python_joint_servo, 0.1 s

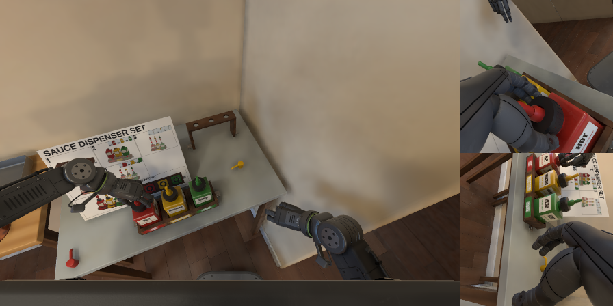R joints -31 23 -6 132 38 -58 -69, 313 -161 151, 40 -11 -91, 26 97 0, 62, tips 12 2 104, 20 77 105, 5 76 105, -8 34 55, -18 33 50. L joints 19 70 -51 101 104 -54 -82, 358 295 150, 0 1 -100, 0 100 1, 50, tips 13 -8 104, 20 -71 105, 5 -70 105, -8 -35 48, -18 -34 44. Torso joints 930. Base. Head 0 55. Camera 125 1 770, 57 0 -82, 0 -100 0
right.servo_j([-0.546, 0.399, -0.100, 2.296, 0.657, -1.010, -1.206])
right.gripper.move(0.062)
right.move_thumb(0.012, 0.002, 0.104)
right.move_index(0.020, 0.077, 0.105)
right.move_middle(0.005, 0.076, 0.105)
right.move_ring(-0.008, 0.034, 0.055)
right.move_little(-0.018, 0.033, 0.050)
left.servo_j([0.339, 1.230, -0.890, 1.767, 1.814, -0.939, -1.432])
left.gripper.move(0.050)
left.move_thumb(0.013, -0.008, 0.104)
left.move_index(0.020, -0.071, 0.105)
left.move_middle(0.005, -0.070, 0.105)
left.move_ring(-0.008, -0.035, 0.048)
left.move_little(-0.018, -0.034, 0.044)
torso.move(0.930)
base.move(0.000, 0.000, 0.000)
head.move(0.001, 0.960)

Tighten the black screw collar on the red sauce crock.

left.servo_j([0.216, 1.360, -0.917, 1.941, 1.550, -0.487, -0.751])
left.gripper.move(0.055)
left.move_thumb(0.013, -0.005, 0.104)
left.move_index(0.020, -0.073, 0.105)
left.move_middle(0.005, -0.072, 0.105)
left.move_ring(-0.008, -0.033, 0.052)
left.move_little(-0.018, -0.033, 0.047)
